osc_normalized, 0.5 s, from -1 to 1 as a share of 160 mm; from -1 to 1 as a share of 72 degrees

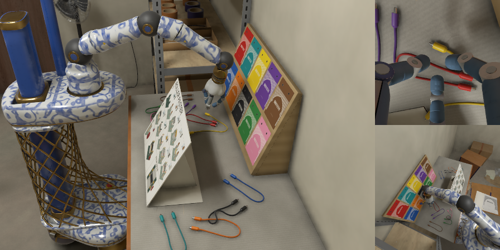R 602 -78 71, -16 26 -95, 50 -81 -30, 22, tips 0 -19 146, 17 10 146, -17 9 146. Base. Camera 328 -1496 963, 10 81 -57, 99 -12 -1

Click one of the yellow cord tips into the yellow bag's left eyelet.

[-0.028, 0.086, -0.298, 0.126, 0.105, 0.171, 0.69, 0.000, 0.000, 0.000, 0.000, 0.000, 0.000, 0.000, 0.000, 0.000, 0.000, 0.000, 0.000]
